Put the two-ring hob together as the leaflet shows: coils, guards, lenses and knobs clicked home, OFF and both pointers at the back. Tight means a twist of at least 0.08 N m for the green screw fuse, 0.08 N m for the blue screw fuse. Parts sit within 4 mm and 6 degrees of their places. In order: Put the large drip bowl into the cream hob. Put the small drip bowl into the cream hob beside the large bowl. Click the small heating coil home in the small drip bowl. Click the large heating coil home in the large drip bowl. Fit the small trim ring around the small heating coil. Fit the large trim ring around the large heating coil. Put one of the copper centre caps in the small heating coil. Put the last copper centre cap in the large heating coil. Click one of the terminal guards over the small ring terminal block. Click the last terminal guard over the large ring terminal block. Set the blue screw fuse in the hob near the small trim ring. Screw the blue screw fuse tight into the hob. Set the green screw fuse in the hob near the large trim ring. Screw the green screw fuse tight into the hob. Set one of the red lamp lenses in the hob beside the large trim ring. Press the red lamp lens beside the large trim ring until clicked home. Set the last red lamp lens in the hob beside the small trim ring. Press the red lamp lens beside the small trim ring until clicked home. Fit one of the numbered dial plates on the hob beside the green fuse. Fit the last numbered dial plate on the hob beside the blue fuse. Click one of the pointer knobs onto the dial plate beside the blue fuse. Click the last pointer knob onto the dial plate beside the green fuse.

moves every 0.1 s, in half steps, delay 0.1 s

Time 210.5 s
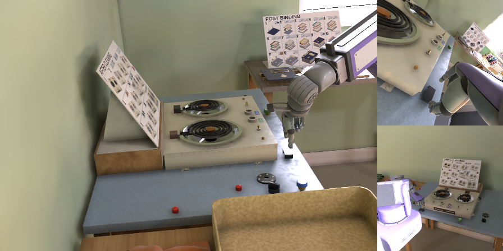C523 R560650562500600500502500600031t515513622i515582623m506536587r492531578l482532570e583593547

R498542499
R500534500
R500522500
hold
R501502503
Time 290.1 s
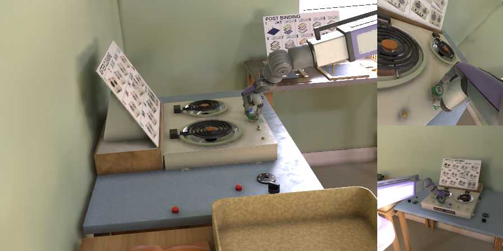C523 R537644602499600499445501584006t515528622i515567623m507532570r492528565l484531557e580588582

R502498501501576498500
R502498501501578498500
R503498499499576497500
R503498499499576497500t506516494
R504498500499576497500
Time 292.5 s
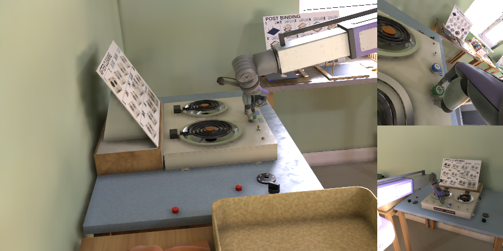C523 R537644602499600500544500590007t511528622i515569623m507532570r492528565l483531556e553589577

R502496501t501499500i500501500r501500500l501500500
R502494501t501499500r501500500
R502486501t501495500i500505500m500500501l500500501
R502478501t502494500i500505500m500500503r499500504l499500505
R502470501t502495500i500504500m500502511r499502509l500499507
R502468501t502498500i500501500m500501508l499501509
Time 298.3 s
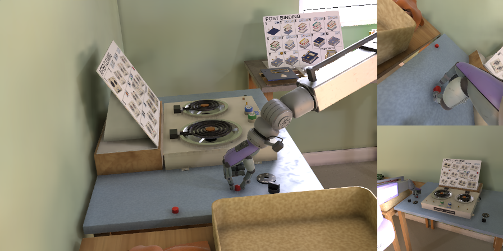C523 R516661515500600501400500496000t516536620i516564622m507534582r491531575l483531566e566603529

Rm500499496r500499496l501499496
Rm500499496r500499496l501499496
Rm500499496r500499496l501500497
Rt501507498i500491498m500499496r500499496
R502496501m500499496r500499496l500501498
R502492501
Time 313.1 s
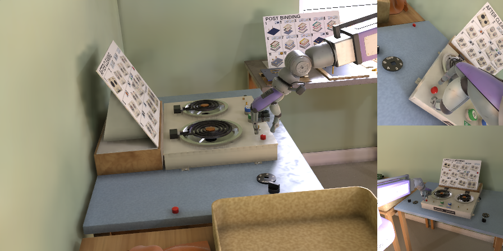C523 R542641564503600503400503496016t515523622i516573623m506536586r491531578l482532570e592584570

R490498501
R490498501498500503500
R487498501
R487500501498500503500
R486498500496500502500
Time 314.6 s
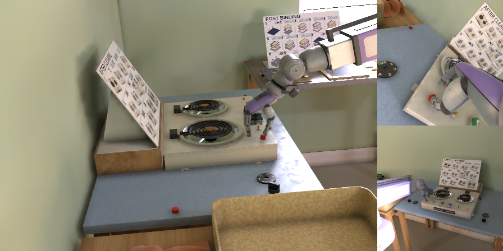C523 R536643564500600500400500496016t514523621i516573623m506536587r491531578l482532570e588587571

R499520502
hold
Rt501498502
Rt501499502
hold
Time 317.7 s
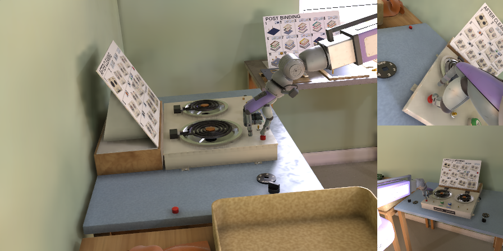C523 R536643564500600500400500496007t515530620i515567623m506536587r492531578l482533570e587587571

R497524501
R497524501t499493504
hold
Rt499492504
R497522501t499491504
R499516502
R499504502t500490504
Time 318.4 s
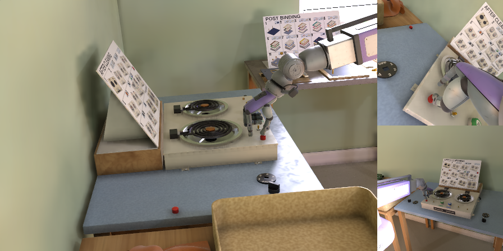C523 R536643564500600500400500496007t515530621i515567623m506536587r492531578l482533570e587587571

R499488502t500490504
R499474502t500489503
R502468501t500495501
R503476502t500504498
R502488501t500507497
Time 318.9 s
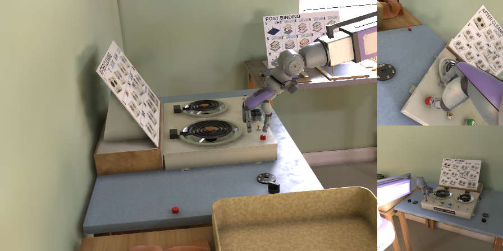C523 R535639564500600501400500496017t515520625i515567623m506536587r492531578l482533570e588584571

hold
R502498501
hold
B501501500
B508506500
B520514500
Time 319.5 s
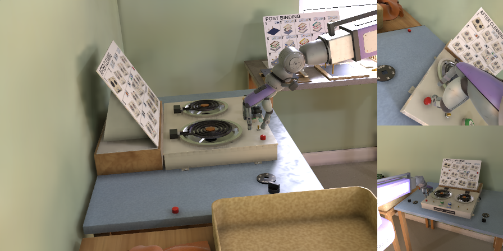C523 R535637564499600501400499496010t515527622i515567623m506536587r492531578l482533570e588582571

B532523500
B537527500
B535525500
B524517500
hold
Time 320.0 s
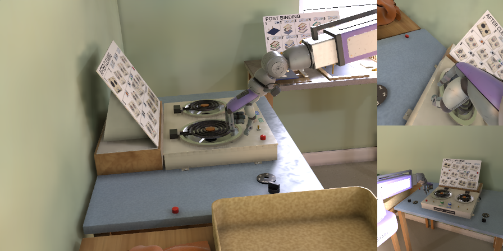C523 R519638554499600501400500496010t515527622i515567623m506536587r492531578l482533570e572582561

hold
hold
hold
hold
hold
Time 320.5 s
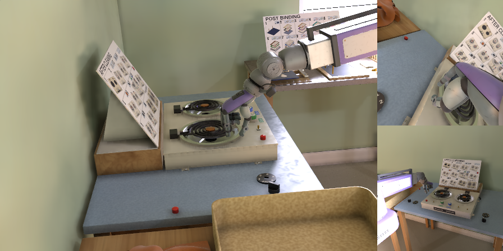C523 R517637553499600501400499496010t515527622i515567623m506536587r492531578l482533570e570582560

hold
R492500487i500501500
R478502471500498500500t500499500
R457506446500494500500
R441510426500492500500i500501500
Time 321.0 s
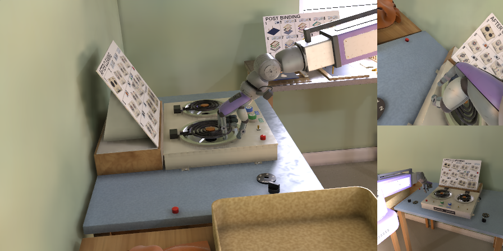C523 R514638549499600501400500495011t515527622i515568623m506536587r492531578l482533570e567583557

R428514408500492500500
R424514403500492500500
R424512401497490501500
R424512401497490501500
R424512401497490501500
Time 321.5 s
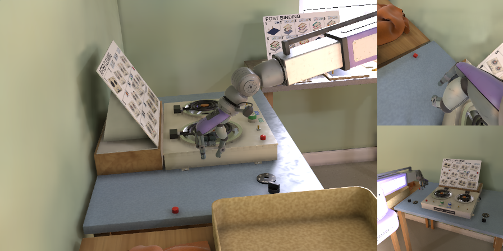C523 R498641527500600501401500488011t515526622i515569623m506536587r492531578l482533570e549586540

R424512403499492502500
R424512403499492502500
R426514404499492502500
R436518418497492501500
R450522437497494501500
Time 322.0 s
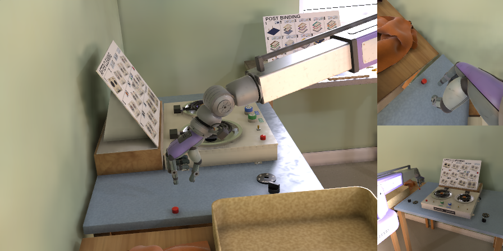C523 R478645502500600501402500481011t515526622i515569623m506536587r492531578l482533570e528590519

R472520463
R489516484499498502500
R499510497
hold
hold
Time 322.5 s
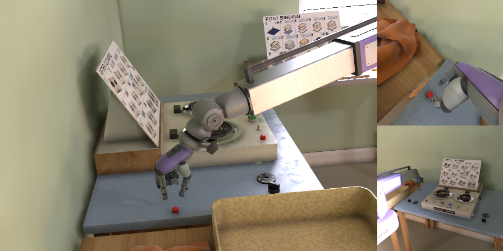C523 R471650492500600500403500478011t515526622i515569623m506536587r492531578l482533570e521595511

hold
R501496503
hold
R500494504
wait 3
R504512500
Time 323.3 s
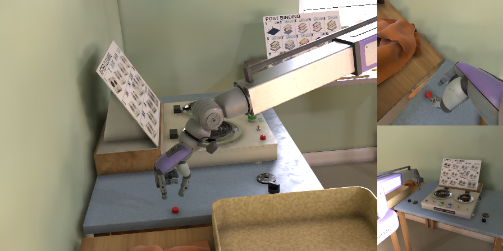C523 R471650492500600500403500478011t515526622i515569623m506536587r492531578l482533570e520595511

R504528500
R503540499
R503542499
R504534500
R503520502
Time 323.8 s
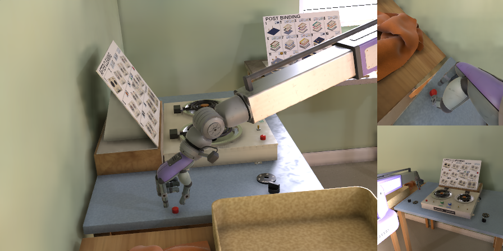C523 R471658492500600500403500478011t515526622i515569623m506536587r492531578l482533570e520601511

R502508501
hold
R502498501
Rt500502500i500497500
Rt500505500i500493499
hold
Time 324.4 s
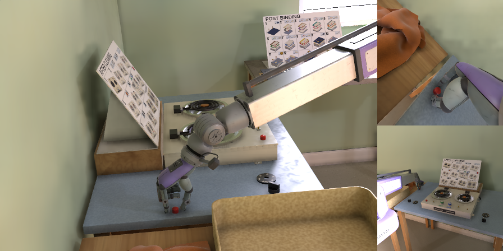C523 R471661492500600500403500478011t515526622i515568623m506536587r492531578l482533570e521604511

Rt500505500
Rt500504500i500499500
Rt500504500
Rt500501499i500502500
Rt501505498i501496499m500499498r500500498l501500499
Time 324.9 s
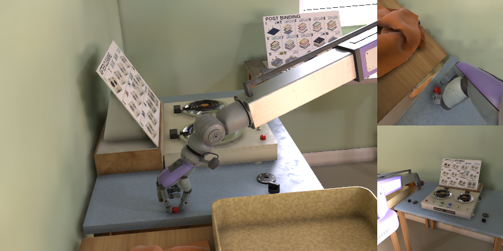C523 R471661492500600500403500478003t515532622i516563622m506536587r492531578l482533570e521604511

Rt501509497i501491498m500498496r500499496l501499496
Rt501510496m500498496l502499496
Rm500498496r500499496l502499496
Ri501492498m500498496r500499496l502500496
Rt501508497m500498496r500499496l501499496
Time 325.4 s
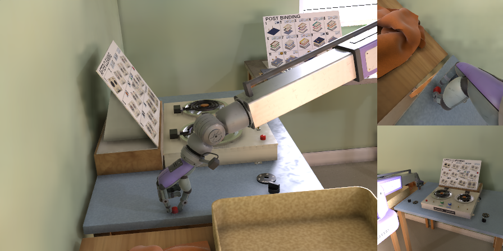C523 R471661492500600500403500478000t515534621i516563622m506534583r492530575l483532567e521604511

Rm500499496r500499496l501499496
Rm500499496r500499496l500499496
Rm501499496r500499496
Rm501499496r500499496l500500497
Rm500499496r500499496
hold
Rm500500497r500500497l500501499
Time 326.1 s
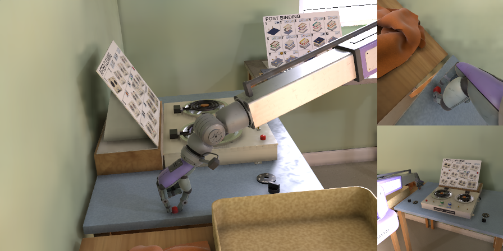C523 R471661492500600500403500478000t515535621i516563622m507532574r492528567l483530558e521604511

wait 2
R502494501i501491498m500501498r500501498
R503488502
R508478513500502500500
R514470530500504500500
R524464558500508500500
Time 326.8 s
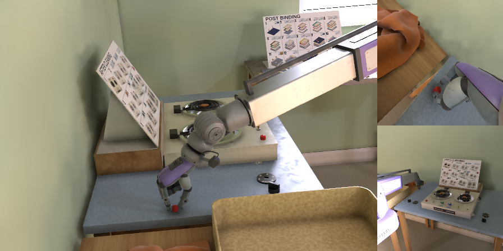C523 R472659493500600500402500478000t515535621i516563622m507533570r492529565l483531557e521603512

R535462582500510500500
R541462598502512501500
R545464608502512501500
R545466608500512500500
R545466610501512498500
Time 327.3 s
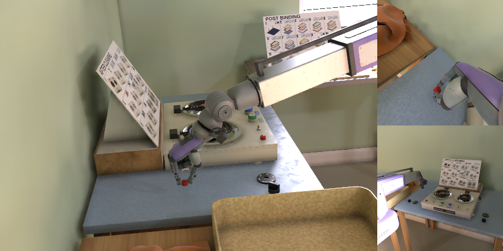C523 R480650513499600500401499487000t515535621i516563622m507533570r492529565l483531557e531595527

R545466610501514498500
R546466609500514500500
R545466608500514500500
R545466610500514500500
R545468610501512498500
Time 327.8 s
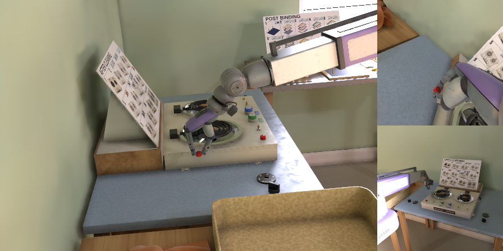C523 R490642540500600500400500498000t515535621i516563622m507533570r492529565l483531557e543587549

R547470611503512499500
R545476610503514499500
R545484610500514500500
R545492610500514500500
R547496611500514500500
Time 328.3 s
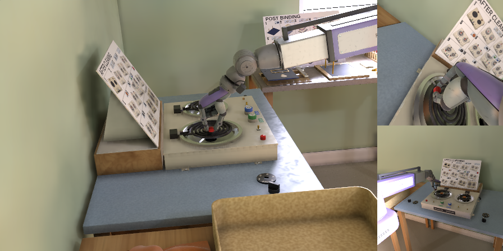C523 R501636568500600500400500510000t515535621i516563622m507533570r492529565l483531557e554582570

R547498611503514499500
R546500613503514499500
R546500613503514499500t500507498m500500499r500500498
R545500610500514500500
R548500614500514500500
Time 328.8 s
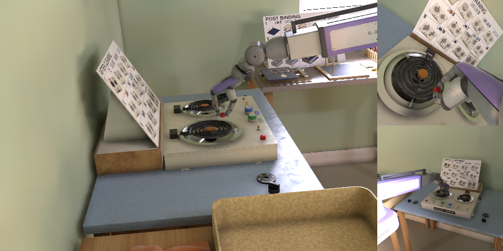C523 R512636596500600500402500521000t515535621i516563622m507533570r492529565l483531557e565582590

R546500613501514498500
R546502613501514498500
R547502611503514499500
R548500614502514501500
R547500611502512501500
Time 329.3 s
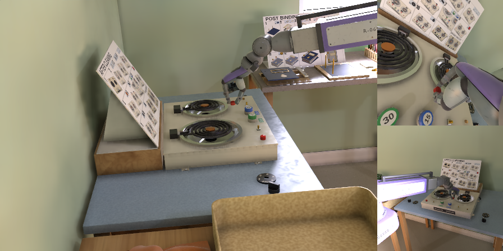C523 R523637625500600500406500533000t515534621i516562622m507533570r492529564l483531557e574582610

R546500613501514498500
R545502610501514498500
R539508594501512498500t502508497
R532516576503510499500
R520520546
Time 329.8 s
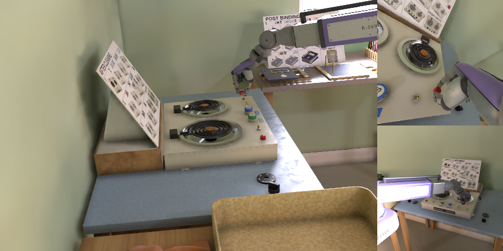C523 R534637652500600500410500543000t515534621i516562622m507533570r492529564l483531557e582583630

R510518521
R503510507
R500502500500500500500
hold
hold
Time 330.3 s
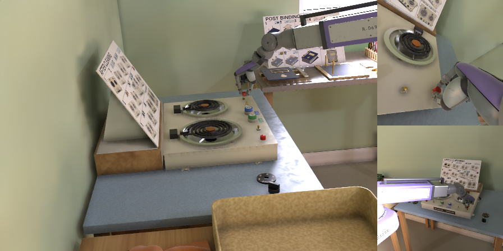C523 R537641659500600500411500546000t515534621i516562622m507533570r492529564l483531557e583586635

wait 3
R500500500
hold
hold
R501498498
hold
hold
R500504500499500502500
R499510502
R499516502499500502500
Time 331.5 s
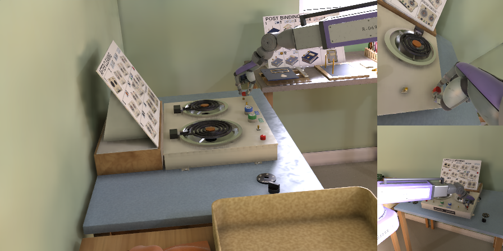C523 R536641658500600500411500546000t515534621i516562622m507533570r492529564l483531557e583586635

R499518502501500503500
R500514500
R500508500
hold
hold
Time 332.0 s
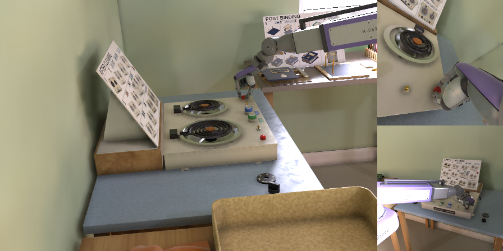C523 R536645659498600500411498546000t515534621i516562622m507533570r492529564l483531557e583590635

hold
R501500498t500504499i500495499r500500499
R501502498t501500500i500499500r500500501
R500500500t500499500i500501500r499500500
Rr500500499
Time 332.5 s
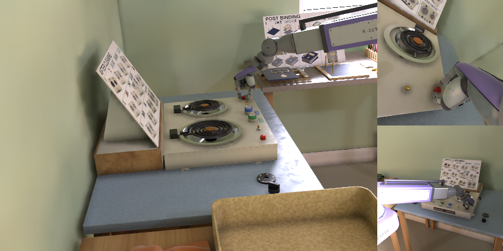C523 R536646659498600500411498546000t515533621i516563622m507533570r492529565l483531557e583590635

R502496501t500499500i500501500r500500499
Rt500499500i500501500
R503496499t500494500i500505500m500500501r500500501
R500494500t500491500i500508500m500500503r499501505l499501504
R500488500i500508500m499502511r499501506l500500506
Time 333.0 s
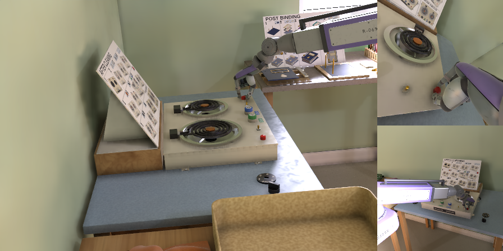C523 R536645659498600500411498546005t515530621i516566623m507533570r492529565l483531557e583590635

R500484500t500494500m499501507l500500510
R501480498t500497501m499503511r500502508l500500506
R500480500t500502501i499501500m500503509r500502508l500501509
R496486502t500504501i499498501l500501506
R492494505498500499500
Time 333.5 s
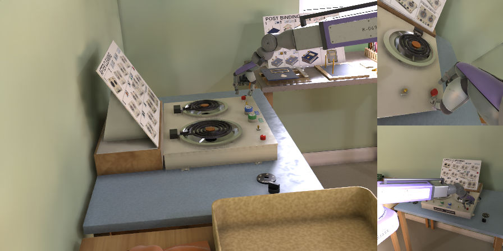C523 R536641659498600500411498546016t515523622i515573623m506536584r492531577l482532568e583586635

R486498507t500503500i500497500
R482498510499500497500i500496500
R482498510
R486498507
R492500505
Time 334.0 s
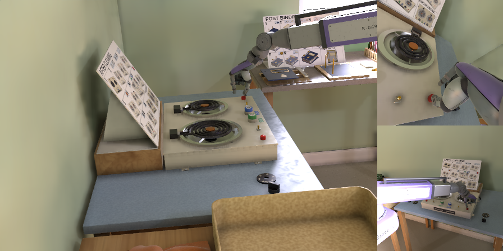C523 R532641661500600500411500546011t515527622i515569623m507537587r492532579l482532570e579586637

hold
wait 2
R500500500
R500502500
R500504500
R502506501
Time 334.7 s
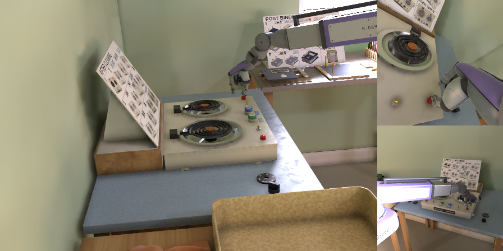C523 R531641661500600500411500546010t515527622i515568623m507537587r492532579l482532570e578586638

R502508501
R503510499
R500516500
R500520500
R499522502t499498501
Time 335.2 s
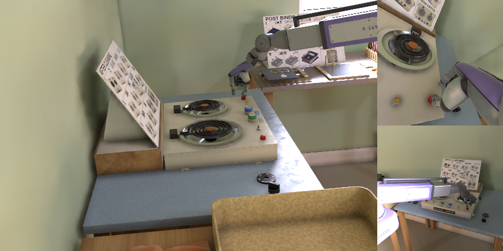C523 R531642661500600499411500546009t516528621i515568623m507537587r492532579l482532570e578587638

R499524502
R499524502
R499524502t498497502
Rt498496503
hold
R499524502502500501500
R499524502t498495503
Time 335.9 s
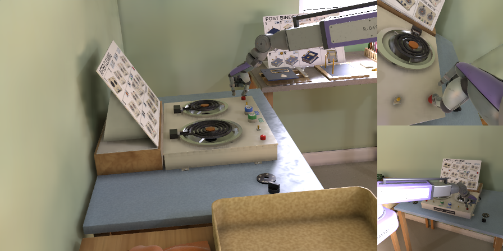C523 R531643661500600499411501546008t516529620i515568623m507537587r492532579l482532570e577588638

hold
R499520502t498494504
R499516502t498493504
R499506502
R499492502t497492503
R499484502
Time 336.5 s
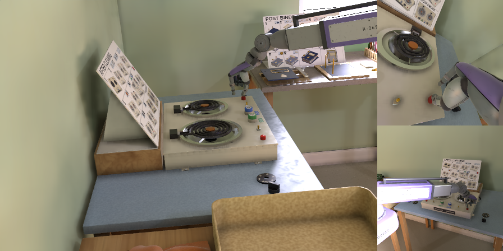C523 R531642661501600499411501546009t515528623i515568623m507537587r492532579l482532570e577587638

R502478501t499495500
R503480499t501503498
Rt502505497
hold
hold
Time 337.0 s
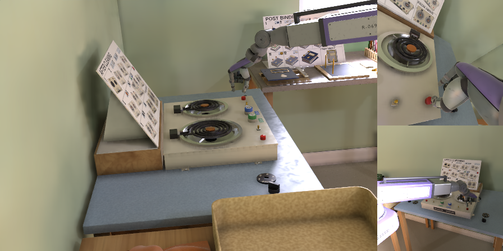C523 R531639661500600500411500546013t514525623i515568623m507537587r492532579l482532570e578584638

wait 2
Rt500496501i500505500
Rt500487502i500517500
Rt500475502i500524498
Rt500468500i501525497
hold
Ri501513497
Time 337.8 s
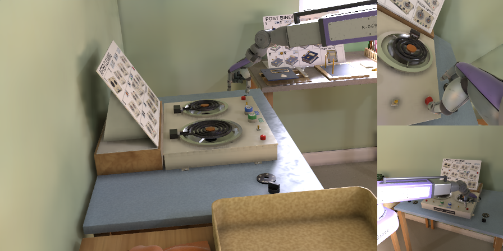C523 R531639661500600500411500546043t515505624i515590622m507537587r492532579l482532570e578584638

Rt500494499
Rt500497499
R501498503t500500499i499498501
R497500515500502500500t500505499i499493502
R490504534500506500500t500508500i499490503
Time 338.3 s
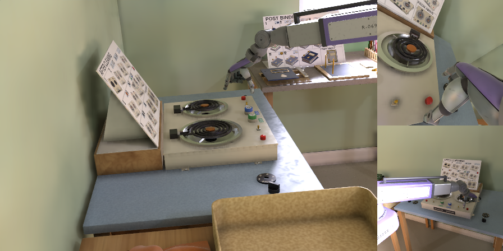C523 R531639661500600500411500546065t515490622i516603619m507537587r492532579l482532570e578584638

R479514562500510500500t500510500i500490502
R472522587500512500500t500510499i500489494
R468534601500514500500t500511493i500490491
R469542604502516501500t500511488i500495492
R472546587502514501500t500508491i500497495
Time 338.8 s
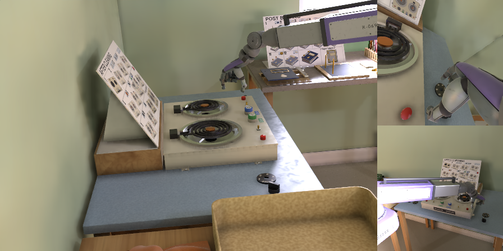C523 R525643678500600499415501553042t515504621i515586617m507537587r492532579l482532570e570588652

R480544568502510501500t500504502i500495497m500499499r500499498l500500499
R487536539503506499500t500499501i500499498m499500500r500500499l500500501
R495526518t498500497
R500512504t499500494m500500501
Rt500501496
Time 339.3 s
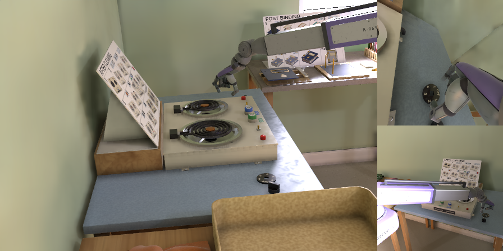C523 R520654693500600500420500559033t515511614i515582611m506536586r492532578l482532570e563597663

R501498498
hold
hold
R501512498
R503528499499500502500
R503540499499498502500
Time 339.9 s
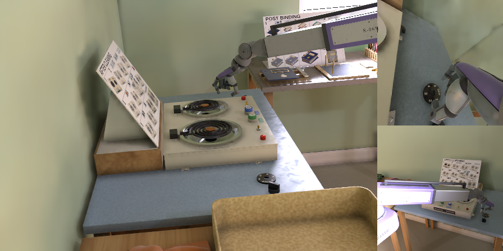C523 R520656693500600500420500559032t515512610i515583611m506536587r492532578l482532571e563598663

R502542501
R500534500
R501522498
R501510498
hold
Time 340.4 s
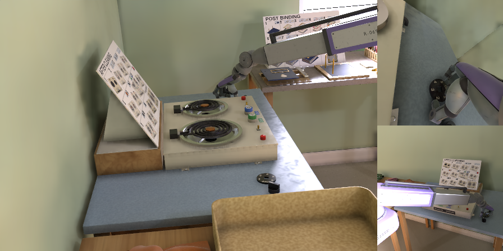C523 R520664693499600500419500559032t515512610i515583611m506536587r492532578l482532571e564606664

hold
Rt501501498i501498498
Rt501506496i501495494
hold
Rt501505498i501495497
Rt500501501i500496502m500500499r500499499l500500499
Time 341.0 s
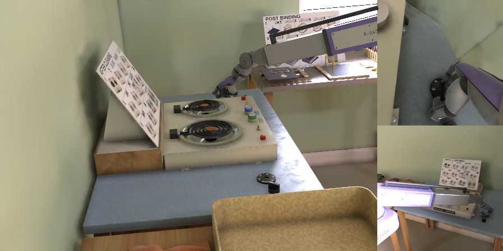C523 R520665693499600500419500559025t516518606i516580606m506536587r492532578l482532571e564607664

Rt500502501i500496502m500499496r500499496l501500498
Rt501506499i501494498m500498496l501499497
Rt501507498i501493496m500498496r500499496l502499496
Rt501508498m500498496r500499496l501499496
Ri501491497m500498496r500499496l501500497
